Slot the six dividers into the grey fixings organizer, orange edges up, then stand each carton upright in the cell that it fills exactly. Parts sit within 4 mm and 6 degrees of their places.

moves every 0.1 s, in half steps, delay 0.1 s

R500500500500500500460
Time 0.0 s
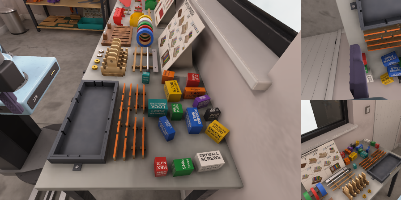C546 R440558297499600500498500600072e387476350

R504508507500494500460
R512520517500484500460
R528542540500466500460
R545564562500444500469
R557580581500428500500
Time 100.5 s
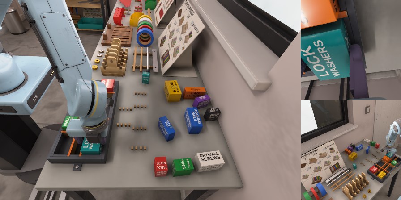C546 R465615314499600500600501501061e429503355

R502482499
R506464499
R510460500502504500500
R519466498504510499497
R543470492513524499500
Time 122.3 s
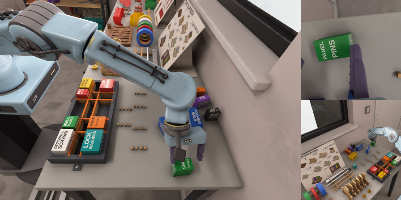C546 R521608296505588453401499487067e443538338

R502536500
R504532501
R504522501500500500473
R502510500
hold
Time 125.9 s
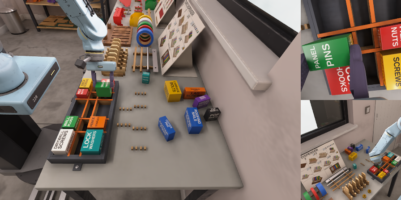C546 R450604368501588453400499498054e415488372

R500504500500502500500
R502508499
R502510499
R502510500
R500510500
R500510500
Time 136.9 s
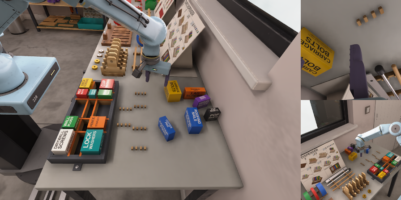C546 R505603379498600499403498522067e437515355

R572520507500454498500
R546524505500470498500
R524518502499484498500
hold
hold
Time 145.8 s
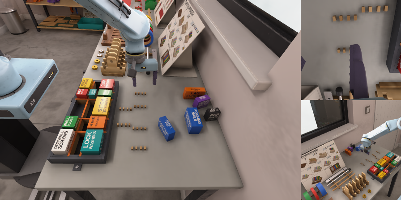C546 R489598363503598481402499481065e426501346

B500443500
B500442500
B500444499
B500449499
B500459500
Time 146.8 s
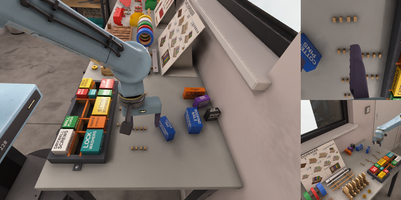C546 R490598317502598482402499482065e427501301

hold
hold
hold
R511500505496498499500
R528500513490496498500
R554500525480494497500
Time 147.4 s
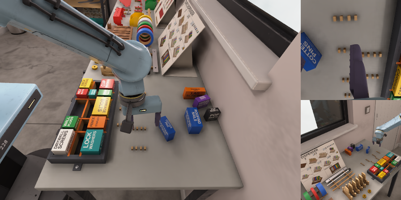C546 R491598318503598480402499481065e428501302

R578498533470490495500
R595498541465488492500
R600498545463488491500
R602500545462486489500
R600502545462486489500
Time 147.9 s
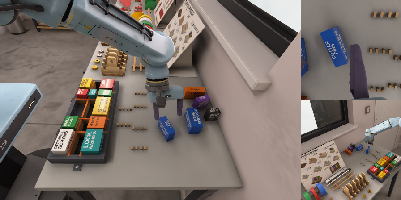C546 R512598327511589456404499473065e440513323

R593514541466488488500
R584534537470490489500
R567540529475490492500
R546536521483492494500
R524522512489496495500
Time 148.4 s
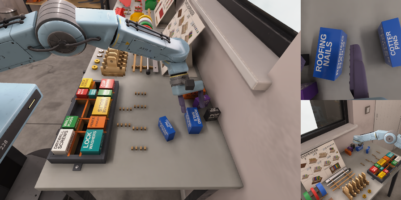C546 R536603338525571434407499463065e450541346

R509512504
hold
hold
hold
R500508500500498498500
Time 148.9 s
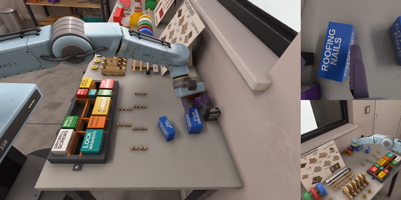C546 R539606340527568432408499462065e451549349

R500518500
R500530500
R502538500
R504532501
R504522501
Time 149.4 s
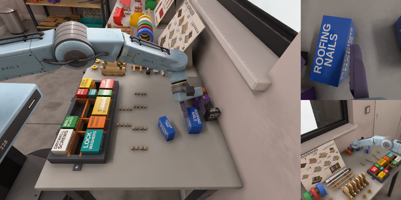C546 R539613340528567432408500461065e451552349

R502510500
hold
hold
R500500500500500500461
hold
hold
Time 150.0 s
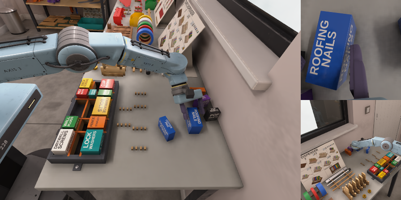C546 R539615340529567432408500461063e452555350

hold
hold
hold
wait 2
R500490500
R498474500
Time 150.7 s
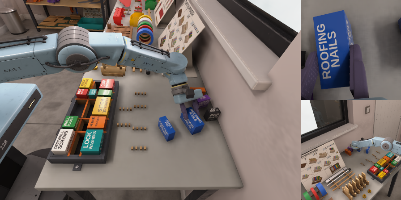C546 R539615340529567432408500461040e452555350

R492444500e493448488
R479424503500502498500
R455424506500506498500
R436436509500508500500
R422448510500508500500
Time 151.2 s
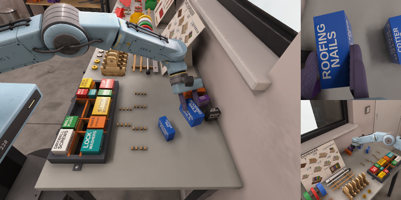C546 R534601341528568432407500463040e449538348

R405468512500510500500
R392484513500512502500
R381494515500512502500e456424496
R373498515500514500500e456432496
R369500516500514500500e454438501
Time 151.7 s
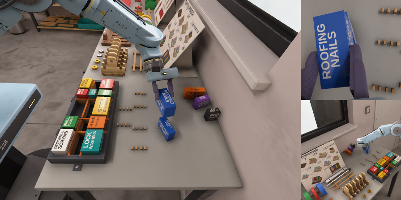C546 R507593343521567429404500471040e437513347

R366502517500514502500e453444505
R367500515500514502500e455450506
R371500516500514500500e460456505
R371500516500516500500e461462507
R369502516500516502500e461468509
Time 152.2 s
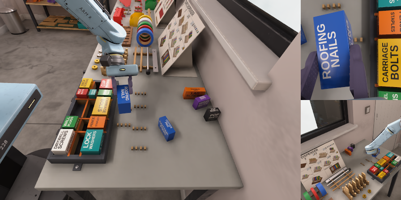C546 R471593346513567427401500483040e424498347

R371502516500514502500e463472510
R375502517500512500500e467476510
R391504515500512500500
R415512510500510502500
R447534508500508502500
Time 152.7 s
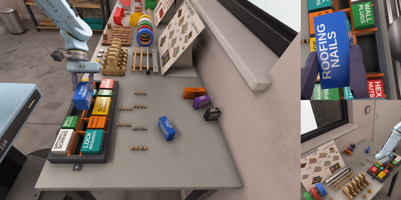C546 R438593349504567426400500495040e414490349

R474550506
R491544502
R496526501
R498512501
hold
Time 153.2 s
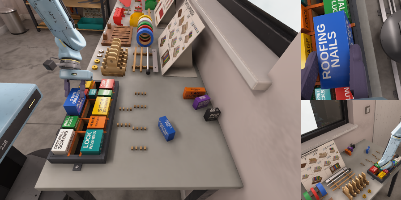C546 R430603350501567426400499498040e419495353

hold
hold
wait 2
R500504500499500498500
R500508498
R500510500
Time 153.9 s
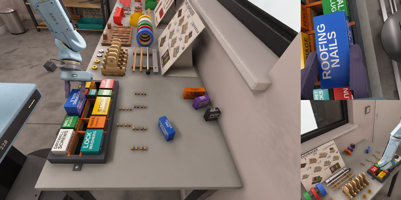C546 R430604350502567426400500498040e420496354

R500510500
R500510500500500498500
R500510500
R500510500
R500510500
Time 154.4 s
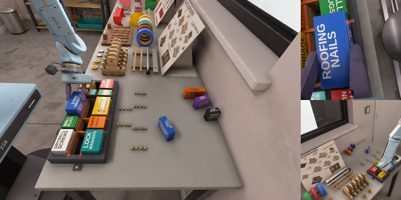C546 R430607350502567426400501498040e421498355

R500510500
R500510500
R500510500
R500508500
R500508500
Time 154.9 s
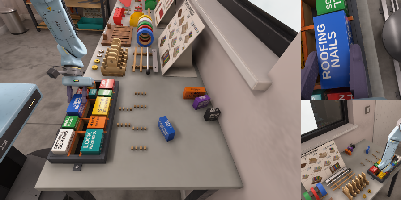C546 R430610350502567426400501498040e423501356

R500510500
R500510502
R500510500500500500510
R500506500500500500507
hold
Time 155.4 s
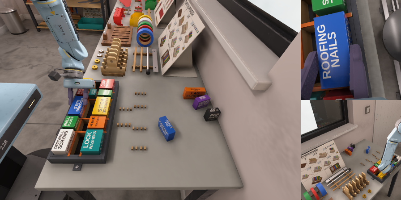C546 R430613350502567426400501498045e425503357

hold
hold
hold
R498482500
R496464499
R504462501500496500500
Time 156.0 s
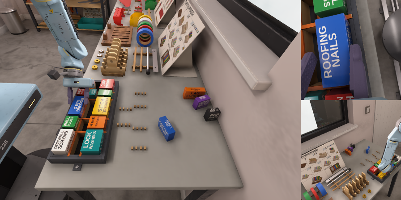C546 R430610350502567426400501498047e424502357

R520468503500492500492
R551470508502482500500e489482485
R581474513504472501500e494488484
R605486515504462501500e502500490
R619494518504456501500
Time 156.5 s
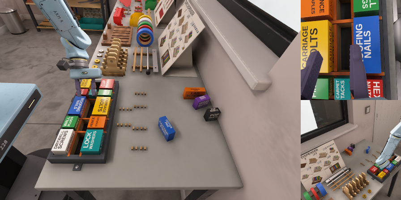C546 R443602352514569429402500481039e420496353

R629498521504454501500
R633502522504452501500
R635502522506452501500
R631500521506452501500
R632500524503450503500e533528475
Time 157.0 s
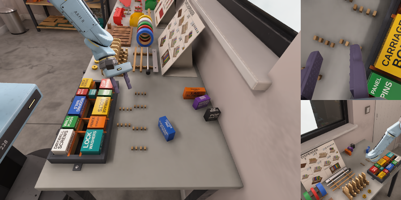C546 R478602359540572444419500442039e424499351

R632502526503450503500e538534472
R632502524505452503500e540538471
R628500525503452503500e540542469
R630500525503450503500
R628502525503452503500
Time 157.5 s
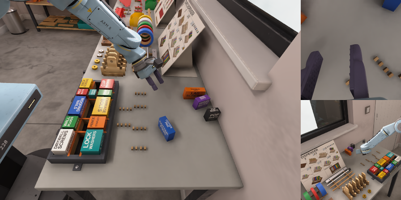C546 R513602366557575468453499412039e435509344

R618500522503456503500
R608502522503458503500
R598506520501460502500
R591512516501464502500
R577516514501470502500
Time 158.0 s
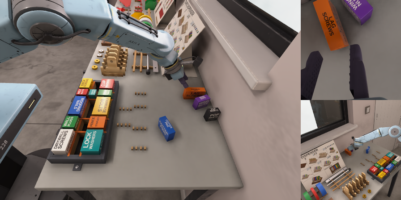C546 R543603373562578493490498400039e447528337

R555520509501480502500
R535522508500486500500
R517514506
hold
hold
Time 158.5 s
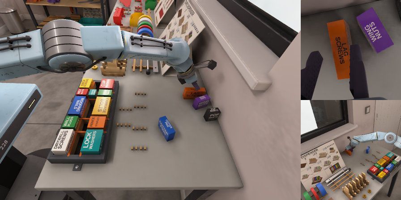C546 R554607375561579502504499400039e453546338

hold
R500508502502500500500
R497516503502498500500
R500528502
R500532502
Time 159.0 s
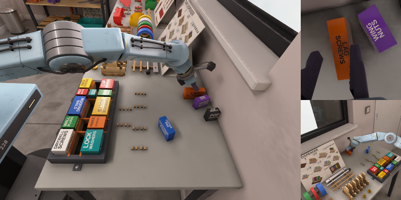C546 R554610376561579503505500400039e453547338

R499528504
R499518504500498500473
R500510502
hold
hold
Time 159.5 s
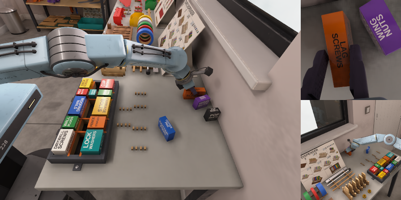C546 R554615376561579503506500400026e453550338

hold
hold
R500498500
R500490500
R500476500500502500500
R494450499500504500500
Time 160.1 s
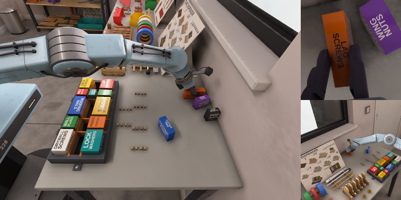C546 R554614376561579503506499400026e453550338

R484430496500506500500e487442487
R459418490500516500500e478410482
R433424486500528500500
R410446482500538500500
R393468476500546500500
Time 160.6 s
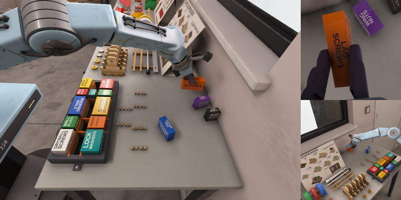C546 R545597374561579496493499400026e448531336

R383486474500548500500
R379496473500550500500e448424520
R377502472500552502500e455440518
R377502472500552502500
R373500473500554502500
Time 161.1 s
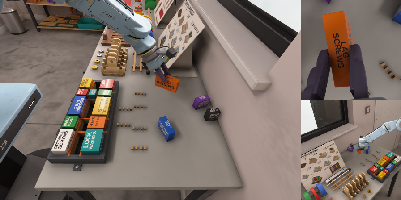C546 R514592366554579470451500413026e433506340

R371502473500554502500
R371504473500554502500
R374502476500552500500
R376500476498552501500e468474503
R374500476498552501500e471476499
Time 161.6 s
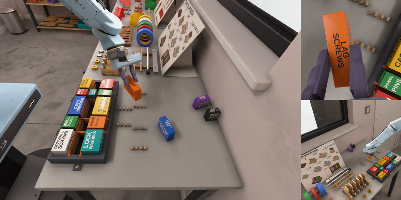C546 R480592358533579448415501447026e421494344

R376502476500552502500
R380502479500550502500
R399508484500542502500
R425518488500530502500
R456536494500518502500
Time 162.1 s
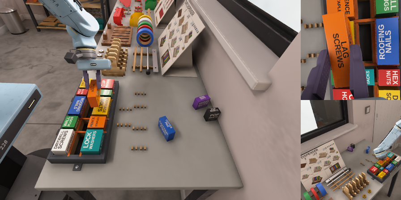C546 R448593351507578438401500489026e414488343

R480550497500508500500
R494542501500504500500
R498524501
R500510502
R500504500
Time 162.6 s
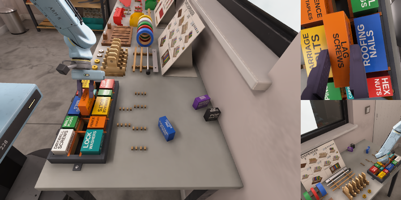C546 R442602350501578438400500498026e419492346

hold
hold
R500500500
R500506500
R500510498
R500510498
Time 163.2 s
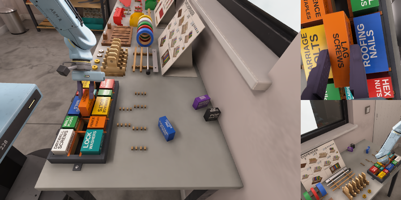C546 R442603350501578438400500498026e420493346

R500508500
R500508500
R500508500
R500508500
R500510500
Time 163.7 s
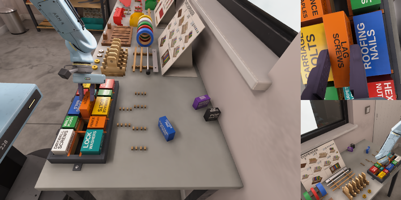C546 R442606350501578438400500498026e421495347

R500510500
R500510500
R500508500
R500508500500500500510
R500504500500500500507
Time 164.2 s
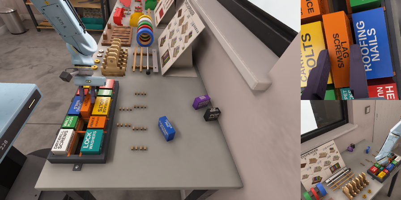C546 R442609350501578438400500498026e423497348

hold
hold
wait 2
R498498500
R496492499
R500484498504506501500
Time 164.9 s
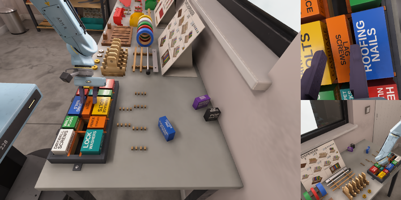C546 R442609350501578438400500498033e423496348

R511476498510514500506
R530472495521530497500e495482443
R547476493532548493500
R564488489540566487500
R577496488543576482500
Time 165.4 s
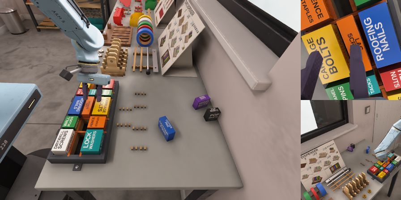C546 R447603349490587452402500521039e422493336

R584502485541580477500
R588502484533582473500
R588500484525582471500
R589500480519582474500
R585502479509580481500
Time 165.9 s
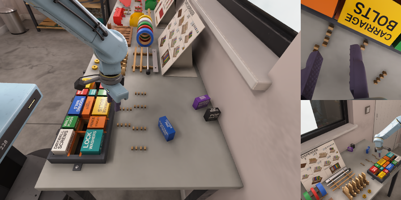C546 R470603346491599493443501582039e425495319

R581502478503578488500
R581500480501578494500e529532507
R584500477500580498500e535538508
R584502477500580500500e537544515
R582500476500580500500
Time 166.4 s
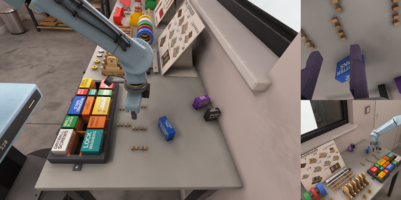C546 R493603340500600500516501599039e432502320

R582500476500580500500
R581502478500578500500
R575510481500572500500
R564518482500562500500
R546522486500546500500
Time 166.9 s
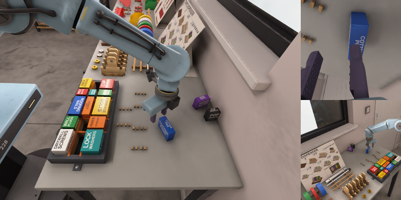C546 R515604335499600499579501561039e443518326

R529522492500526498500
R513514497500512498500
hold
hold
hold
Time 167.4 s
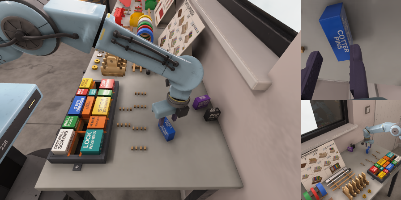C546 R523608333499600500591501540039e447527327

hold
R499506498
R499514498
R500524500498498500500
R500530500
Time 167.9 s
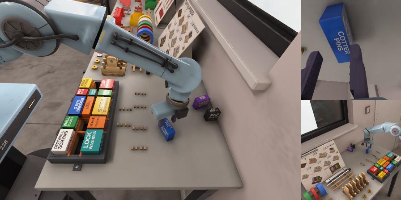C546 R523610332499600500591501541039e448528327

R498526500
R497518497500500500473
R496508499
hold
hold
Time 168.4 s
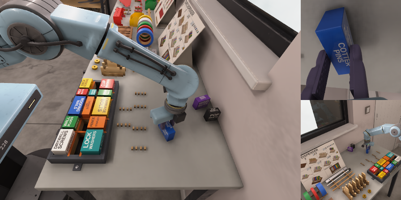C546 R522615332499600499591501542026e448530327

R500496500
R500488500
R498474500
R490448498500502500500
R479426495500504500500
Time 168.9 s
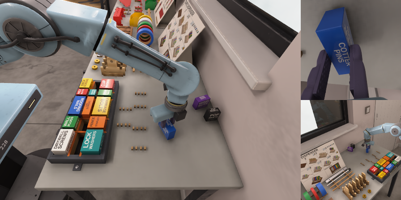C546 R521609332500600499591501541026e447526327

R453418489500508500500
R426426482501512502500e441400482
R405450477501514502500e433402480
R391474474500516502500e428410485
R383492474500518502500
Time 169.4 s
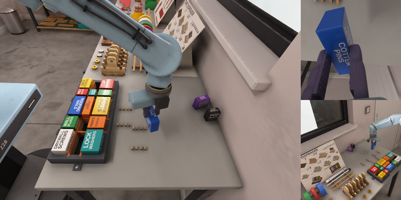C546 R503594327499600500595501532026e435505324

R379496471500520500500
R376498470500520500500
R376500470500520502500
R377500471500520502500
R379500471500518502500
